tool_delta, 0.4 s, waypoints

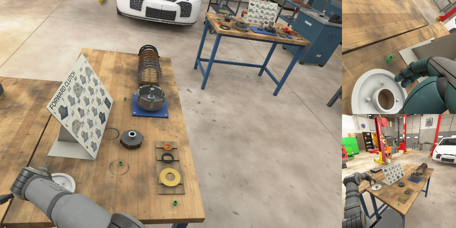R -296 706 396, 0 100 -1, -31 1 95, 62, tips 13 2 105, 20 76 106, 5 77 105. Base. Camera 1660, 11 63 77, 99 -17 0

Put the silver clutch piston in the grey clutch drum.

R483541540500500512499t500500500i500501500m500499500 B500500500
